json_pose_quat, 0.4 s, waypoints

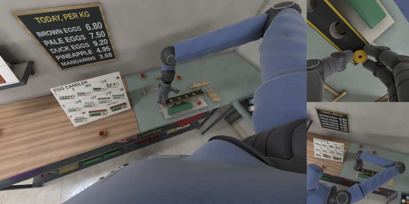R 564 -216 97, 0 0 -100, -74 67 0, 17, tips 0 -19 176, 15 20 178, -15 20 178. Base. Head -14 56. Camera 125 -25 789, 54 -13 -83, -25 -97 0
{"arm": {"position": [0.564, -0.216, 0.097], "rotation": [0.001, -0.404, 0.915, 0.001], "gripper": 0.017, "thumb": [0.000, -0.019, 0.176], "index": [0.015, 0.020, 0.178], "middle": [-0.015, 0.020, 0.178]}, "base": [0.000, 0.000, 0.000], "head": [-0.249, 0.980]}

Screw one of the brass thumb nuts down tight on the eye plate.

{"arm": {"position": [0.563, -0.216, 0.097], "rotation": [0.001, -0.019, 1.000, 0.001], "gripper": 0.000, "thumb": [0.000, -0.009, 0.172], "index": [0.015, 0.011, 0.175], "middle": [-0.015, 0.012, 0.175]}}
